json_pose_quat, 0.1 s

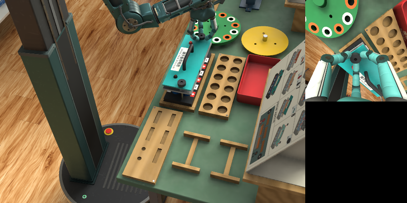R 396 212 122, 0 0 -100, 27 -96 0, 26, tips 0 -22 152, 18 10 153, -18 11 152. Base. Camera 563 -1014 1114, -21 64 -74, 97 22 -8
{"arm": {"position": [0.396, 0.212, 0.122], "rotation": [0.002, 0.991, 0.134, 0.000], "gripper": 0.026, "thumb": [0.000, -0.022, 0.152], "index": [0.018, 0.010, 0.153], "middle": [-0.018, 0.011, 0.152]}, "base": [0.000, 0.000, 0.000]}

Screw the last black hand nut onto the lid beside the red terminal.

{"arm": {"position": [0.395, 0.212, 0.122], "rotation": [0.001, 0.994, -0.109, -0.001], "gripper": 0.008, "thumb": [0.000, -0.007, 0.145], "index": [-0.001, -0.001, 0.142], "middle": [0.000, 0.001, 0.142]}}
